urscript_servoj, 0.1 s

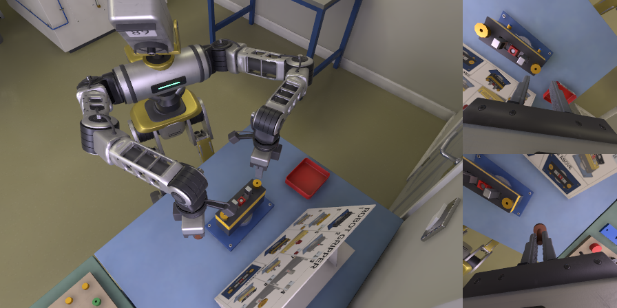R joints 112 5 -109 39 -63 97 -36, 580 -98 227, 0 0 -100, 93 -38 0, 11. L joints 104 32 -86 85 -79 102 -80, 484 144 206, 0 0 -100, -70 71 0, 40. Torso joints 370. Base. Camera 887 -154 965, -52 26 -81, 44 90 0
servoj([1.9606, 0.0921, -1.9039, 0.6800, -1.1078, 1.6986, -0.6326]) # right
rq_move(230) # right
servoj([1.8188, 0.5554, -1.5049, 1.4822, -1.3751, 1.7813, -1.4048]) # left
rq_move(161) # left
set_torso([0.370])
set_base([0.000, 0.000, 0.0000])

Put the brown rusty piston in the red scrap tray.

servoj([1.9364, -0.0845, -1.8893, 0.5002, -1.0994, 1.7324, -0.6467]) # right
rq_move(241) # right
servoj([1.9235, 0.6841, -1.5557, 1.5710, -1.2928, 1.8037, -1.3416]) # left
rq_move(69) # left
set_torso([0.369])
